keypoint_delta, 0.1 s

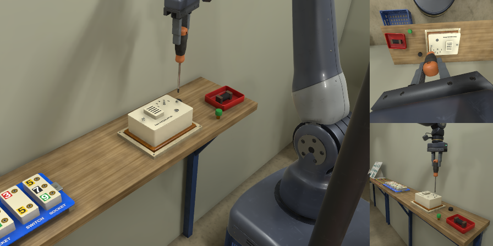R 6 434 1029, -1 100 0, -48 0 -88, 31. Base. Camera 720, 2 57 82, 100 -4 0

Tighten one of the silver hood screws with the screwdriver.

R500499499475499498524500504 B500500500
